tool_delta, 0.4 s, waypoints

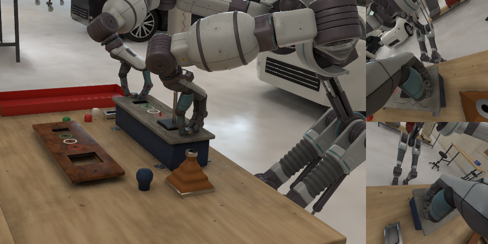R -145 485 1794, -1 100 2, 97 1 -23, 32, tips 22 32 153, 30 85 155, 6 85 154. L 45 483 1431, -2 100 1, -65 -1 -76, 33, tips 22 -31 153, 30 -85 154, 6 -85 154. Base. Camera 606, 2 31 95, 100 -6 0

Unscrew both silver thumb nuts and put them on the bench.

R500502498499499588501t500500500m500500500 L499501499502502589499t500500500m500500500 B500500500
